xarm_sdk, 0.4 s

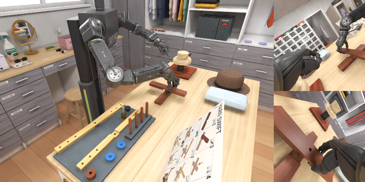R 558 -148 62, 20 -10 -97, 43 90 0, 39, tips 13 14 105, 20 65 105, 5 66 105, -9 35 47, -18 35 43. L 483 102 191, 27 -35 -90, -75 51 -42, 0, tips 28 -66 79, 24 -89 104, 4 -33 54, -8 -32 49, -18 -32 46. Base. Camera 499 -1090 629, -16 83 -54, 98 18 -1
right.set_servo_cartesian([557.9, -148.4, 61.7, -179.9, 12.8, 154.5])
right.set_gripper_position(408)
right.move_thumb(12.9, 14.1, 104.7)
right.move_index(20.1, 65.3, 105.2)
right.move_middle(5.0, 65.6, 104.9)
right.move_ring(-8.7, 35.1, 47.0)
right.move_little(-18.2, 34.9, 42.6)
left.set_servo_cartesian([483.1, 102.3, 191.1, -154.8, -7.2, -127.4])
left.set_gripper_position(0)
left.move_thumb(28.0, -65.6, 79.2)
left.move_index(23.6, -89.3, 104.1)
left.move_middle(4.4, -33.3, 54.1)
left.move_ring(-8.1, -31.6, 49.3)
left.move_little(-18.4, -31.6, 45.6)
base.move(0.0, 0.0, 0.0)

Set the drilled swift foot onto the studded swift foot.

right.set_servo_cartesian([556.1, -149.9, 55.7, -179.7, 13.3, 154.8])
right.set_gripper_position(251)
right.move_thumb(16.6, 51.6, 90.4)
right.move_index(17.6, 44.6, 100.2)
right.move_middle(4.5, 46.2, 98.9)
right.move_ring(-8.9, 35.3, 46.8)
right.move_little(-17.9, 34.9, 42.5)
left.set_servo_cartesian([482.9, 102.4, 191.2, -154.8, -7.1, -127.4])
left.move_thumb(28.0, -65.5, 79.2)
left.move_index(23.9, -92.5, 101.9)
left.move_middle(4.4, -33.3, 54.0)
left.move_ring(-8.2, -31.8, 49.6)
left.move_little(-18.3, -31.6, 45.5)
